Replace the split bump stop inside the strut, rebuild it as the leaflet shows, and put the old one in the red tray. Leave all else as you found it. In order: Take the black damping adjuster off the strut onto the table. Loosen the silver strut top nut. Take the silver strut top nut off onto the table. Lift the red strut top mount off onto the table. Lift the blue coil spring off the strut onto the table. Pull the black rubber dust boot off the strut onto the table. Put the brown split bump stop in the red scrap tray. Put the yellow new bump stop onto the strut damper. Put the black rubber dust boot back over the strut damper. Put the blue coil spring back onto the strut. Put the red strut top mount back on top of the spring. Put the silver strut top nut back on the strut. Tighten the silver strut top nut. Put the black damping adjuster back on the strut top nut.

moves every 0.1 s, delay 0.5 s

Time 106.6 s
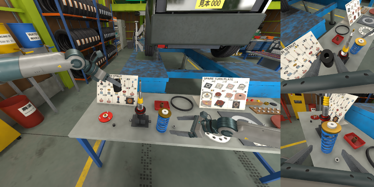C536 R559637348437561547560500580122e663570264 L464574387550573547569500427048e364529302 E500536

L564484487500504500500e542477522
L560495487501504500500
L552506488
L534519492500502500500
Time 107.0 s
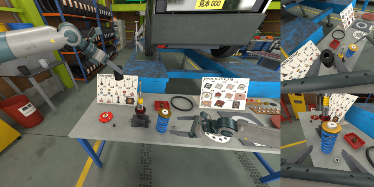C536 R559638348437561547560500580122e663570264 L474553385552573544564500423048e373519306 E500536

L517529495500501499500
L505532498
L500527498
L499516498
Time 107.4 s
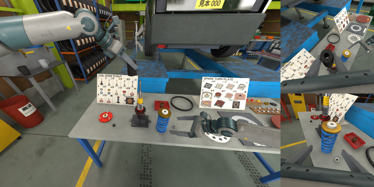C536 R558638348437561547560500580122e663570264 L496549381554573541560500420048e386512313 E500536

hold
hold
hold
hold
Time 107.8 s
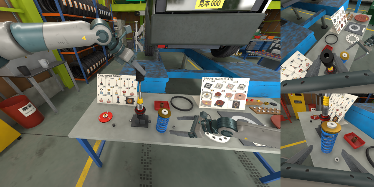C536 R558638348437561547560500580122e663570264 L503558379555573540559500419048e388515316 E500536

hold
hold
L498499499
hold
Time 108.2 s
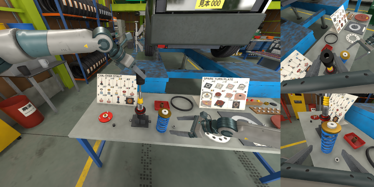C536 R558638348437561547560500580122e663570264 L503561379555573540559500419048e388516317 E500536

hold
R495501502 L498504499
R491503506 L498511499
R484508512 L497521499e499508503
R478511517e487513530 L498530499e499512504
R476510518e486513532 L498538499e499516506
R478507517 L499543499
R479503515 L499543499
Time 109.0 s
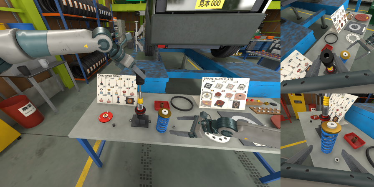C536 R558638349437561547560500580122e662571266 L503562379555573540559500419048e388517317 E500536

R480501514 L499542498
R480499513 L499534498
R481499513 L499527498
R483499511 L499522498e503511505
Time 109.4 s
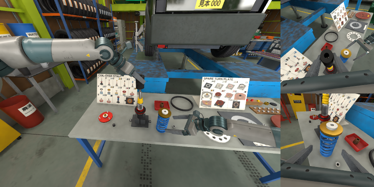C536 R551642354437561547560500580122e658575275 L502574379555573540559500419048e387522318 E500536

R486499509 L499519498
L499518498
R496499501500500500460 L499520499
R499499499500500500460 L499524499
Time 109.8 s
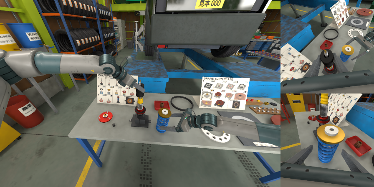C536 R544642360437561547560500580122e654578282 L502588379555573540559500419048e387529321 E500536

R499499499500500500460 L500528499
R499499499500500500474 L499533498e503518506
L498539498
L499525498
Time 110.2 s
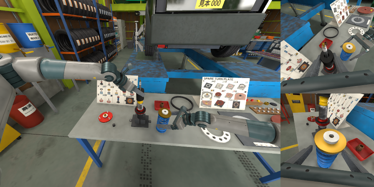C536 R540642363437561547560500580122e652580286 L502595379555573540559500419048e387533322 E500536

L499514498500500500493
hold
L499503499500500500537
hold
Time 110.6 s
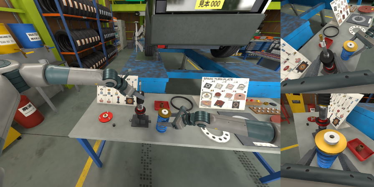C536 R540642363437561547560500580080e652580286 L502605380555573541559500419051e387539324 E500536

hold
hold
hold
hold
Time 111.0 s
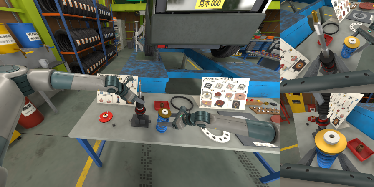C536 R540642363437561547560500580080e652580286 L502610379555573540559500419053e387542324 E500536

hold
hold
hold
L500500499
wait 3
R499493500 L493495495
R499487500 L486491489
R499478500 L473483481
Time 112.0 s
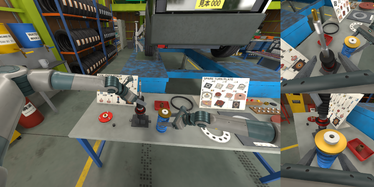C536 R540642363437561547560500580080e652580286 L502610379555573540559500419090e387542324 E500536

R498468499 L460479474500501501500e466486473
R497459498e503480502 L448485479498501504500e463483469
R497449498e502476503 L440499490495502508472
R497439499e503472502 L437514504492503511500
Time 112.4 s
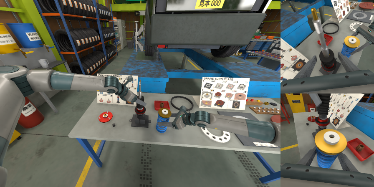C536 R540642363437562547560501580080e651579286 L501609378555573540559500419090e385541322 E500536

R497433501e502469503 L437523514491504513500
R497429501 L437527518490504514500
R497427500 L438527518491504515500
R497426499 L438527517491504515500
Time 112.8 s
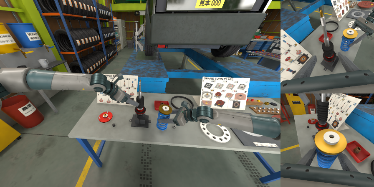C536 R540630363437562547560500580080e653573286 L485605372552576539558501419075e373536313 E500536

R496426499e497471506 L439529517491504515500e503506504
R496427500e495470507 L441534516491504515500e510508511
R496427501e494470508 L445539516491504516500e515512516
R497427501e493470508 L450546514491504516500e520517521
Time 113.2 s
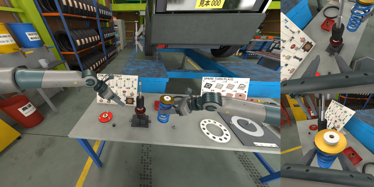C536 R539607363437563546560501580080e654563287 L462614377541587527554501416062e368537308 E500536

R496426500e492469508 L456551512492503517500
R497426500502499501500e490471509 L463555508492503516500
R496426500e487470511 L471555506493503515500
R492427502e484469514 L479545504495503512500
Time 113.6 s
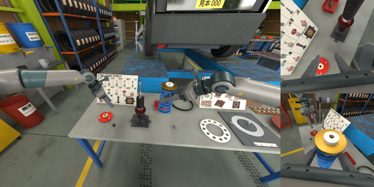C536 R538583363437563546560501580080e653552289 L442626384526596514550500413062e370540311 E500536

R485429505e479468519 L486532503497502509500
R472438510e470468528 L492517500
R459448514e462469534 L496507499
R448465519e456473538
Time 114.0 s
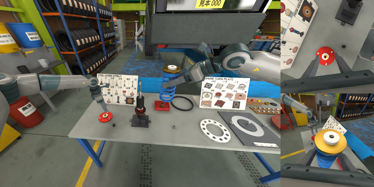C536 R537559363437563546559500581080e649541291 L428645387508600503546499411062e378547318 E500536

R441478522e452479540
R438489524e450484539
R440497523e451489536
R450511519e461499529
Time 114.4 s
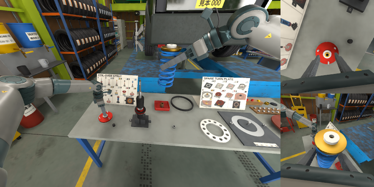C536 R528538367437562546559500581080e640529300 L424653388500600499544499410062e382551322 E500536

R464526513e474509522
R481540507e491520514
R494547502e501526509
R502551499e506530506
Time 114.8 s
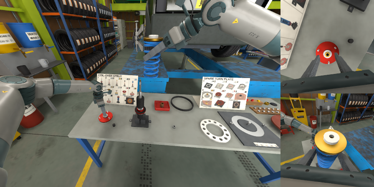C536 R507534376437562546559500581080e623522313 L424654388500600500544500410062e383551322 E500536

R503551497e508531504
R502550497500499500500e506530504
R501546497e505529504
R502536497e503523503
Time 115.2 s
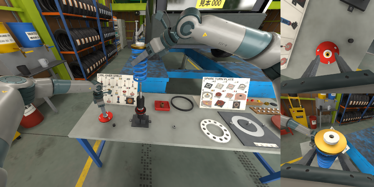C536 R497547380437562547559500581080e617527319 L424654388500600500544500410062e383551321 E500536

R501524497e502516502
R502511497e500507501
R501502497
hold
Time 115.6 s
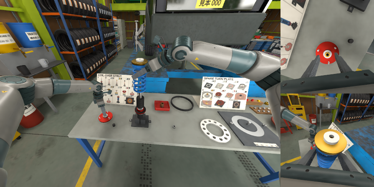C536 R497566380437562546559499581080e620537320 L424653388500600500544500410062e383551321 E500536

hold
hold
hold
R502495497 L501498498
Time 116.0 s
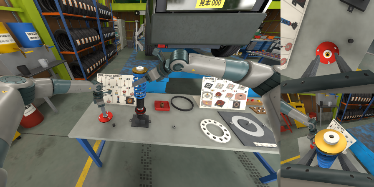C536 R498573380437562546559500581080e620541320 L424653388500600500544500410062e383551321 E500536

hold
L501498498
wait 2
R502501497501500501500 L500504499
R502506495 L500510498
R502513495 L500517498
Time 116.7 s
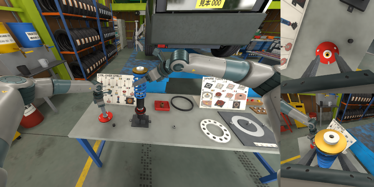C536 R498573379437562546558500581080e621540320 L424653388500600500544500410062e383551321 E500536

R502517496500500501500 L500521498
R502520497 L500520499
R501520498 L500516499
R501517498 L501509498
R501513497e499508501 L501503498500500500466
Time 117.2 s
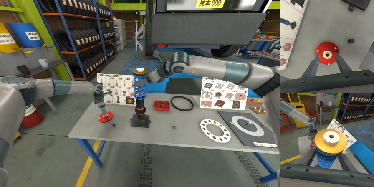C536 R498576379436561546558499581080e621543320 L424657388500600500544500410062e383553322 E500536

R501511497
R501510497
R501511498
R501511498
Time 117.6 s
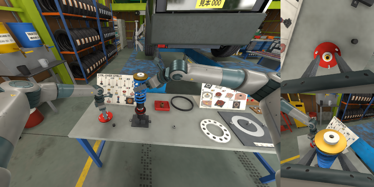C536 R498584379436561546558500581080e622548320 L424663388500600500544500410062e384557322 E500536

R501511498
R501510497
R501510497
R500511497
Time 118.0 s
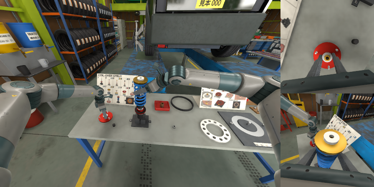C536 R498589379436561546559500581080e622551321 L424664388500600500544500410041e384557323 E500536

R500511498
R500510498e498507501
R501510498e500505500
R501510497
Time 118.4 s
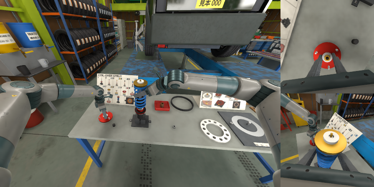C536 R498594379436561546558500581080e622555321 L424664388500600500544500410041e384557323 E500536

R501509498
R501509498
R501508498
R501507498
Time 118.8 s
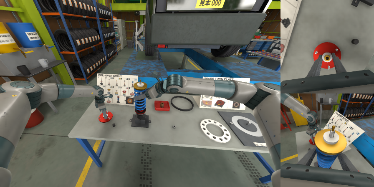C536 R498600379436562546558500581080e622558321 L424664388500600500544500410041e384557323 E500536

R501503498
R500502498500500500540
R500502498500500500540
R501503498500500499524
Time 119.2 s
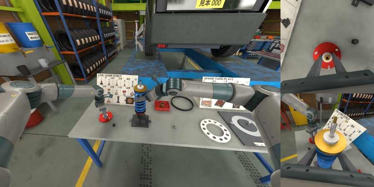C536 R498604379436562546558500581080e622560321 L424663388500600499544500410041e384557323 E500536

hold
hold
hold
hold
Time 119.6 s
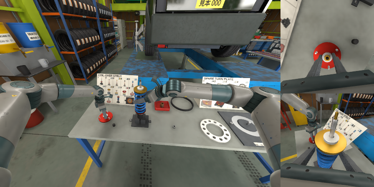C536 R498605379436561546558500581120e622562321 L424663388500600500544500410041e384557323 E500536

hold
hold
hold
R500500499
hold
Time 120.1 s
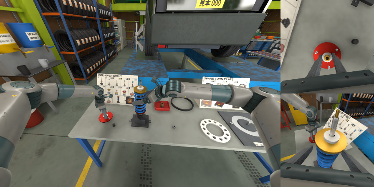C536 R498606379436562546558500581122e622562321 L424663388500600500544500410041e384557323 E500536

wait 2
R507498494 L500493499
R516497488 L500486499
R530496477e530496478 L501478499
R542495469e540493468 L501472498
R551500467499496497500 L502464498
R555507471497492493460 L503456499
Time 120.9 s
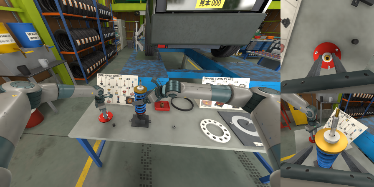C536 R499606379436562546558500581122e623562321 L424663388500600499544499410041e384557323 E500536

R551515480496488489460 L504445499e499472497
R546520488495485486460 L505438499e500467496
R541523494495483485460 L505433498e501464495
R540523495495483484468 L505433498
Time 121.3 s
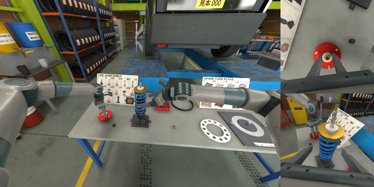C536 R512606370436562546558499582122e635560311 L424655388500600500544500410041e383552322 E500536

R539523495495483485500 L505432498
R540522495495483485500 L506432498
R539524495495483484500 L506431498
R537525496496483484500 L506431498
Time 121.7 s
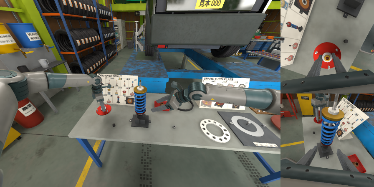C536 R529613365440574532543496590064e643555302 L426635388500600500544500410041e381541320 E500536

R534528496497483483500 L505431498e511469496
R533530497497484483500 L505432498e513468496
R530532497498484483500 L508432497
R528533498499484484500 L511433497501500501500
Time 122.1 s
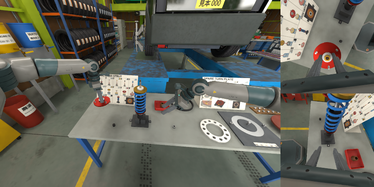C536 R543621364450585516522495597050e644554301 L428611388500600500544500410041e381529317 E500536

R525535498500483484500e485502516 L519436496e515483500
R523536498501483484500 L527440494e528473503
R521538499502483483500 L538448493e535472505
R518538499503484484500 L548456492e541472506
